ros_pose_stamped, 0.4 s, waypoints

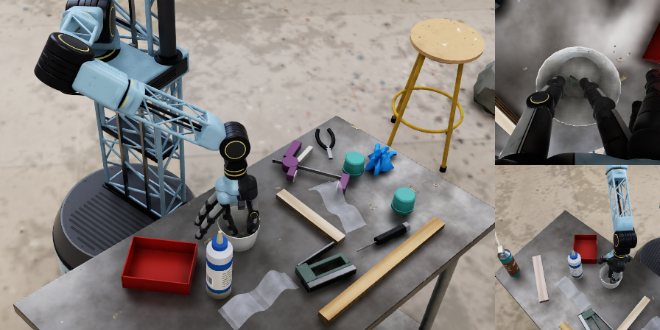R 211 705 51, 10 18 -98, 69 -72 -6, 23, tips 0 -33 189, 30 113 166, 0 13 189, -30 113 166. Camera 1259 1466 1553, -58 -41 -70, -61 79 4
pose: {position: {x: 0.2105, y: 0.7047, z: 0.0510}, orientation: {x: -0.923, y: -0.371, z: -0.078, w: 0.066}}
gripper: {position: 0.0229}
thumb: {thumb_x: 0.0000, thumb_y: -0.0332, thumb_z: 0.1886}
index: {index_x: 0.0303, index_y: 0.1132, index_z: 0.1661}
middle: {middle_x: 0.0000, middle_y: 0.0130, middle_z: 0.1890}
ring: {ring_x: -0.0303, ring_y: 0.1126, ring_z: 0.1664}

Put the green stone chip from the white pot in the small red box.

pose: {position: {x: 0.2101, y: 0.7054, z: 0.0378}, orientation: {x: -0.925, y: -0.368, z: -0.071, w: 0.062}}
gripper: {position: 0.0226}
index: {index_x: 0.0303, index_y: 0.1128, index_z: 0.1660}
middle: {middle_x: 0.0000, middle_y: 0.0131, middle_z: 0.1890}
ring: {ring_x: -0.0303, ring_y: 0.1125, ring_z: 0.1666}
